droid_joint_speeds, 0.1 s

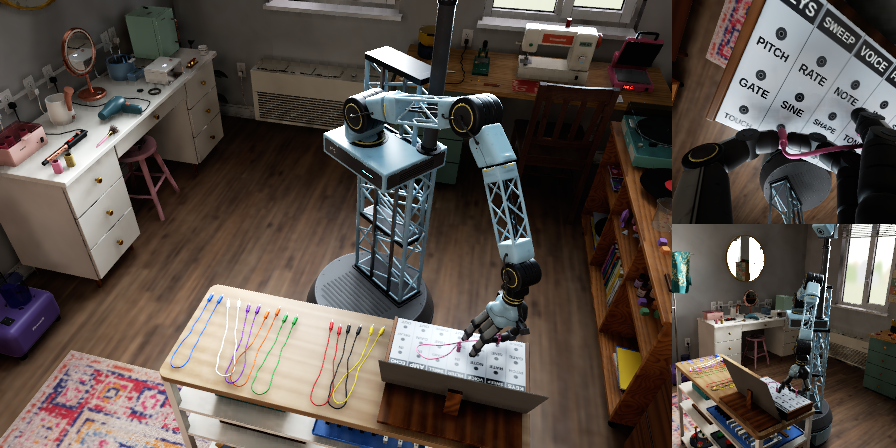R joints -91 64 -10 79 8 36 105, 157 776 76, 8 1 -100, 90 -42 7, 5, tips 0 -17 157, 30 94 177, 0 12 159, -30 94 176. Torso joints 613. Base. Camera 1189 1318 1410, -46 -62 -63, -80 60 0

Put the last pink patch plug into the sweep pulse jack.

[0.00, -0.01, 0.00, 0.01, 0.00, 0.00, 0.00, 1.00, 0.000, 0.000, 0.000, 0.000, 0.000, 0.000, 0.000, 0.000, 0.000, 0.000, 0.000, 0.000, -0.001, 0.000, 0.000, 0.00]
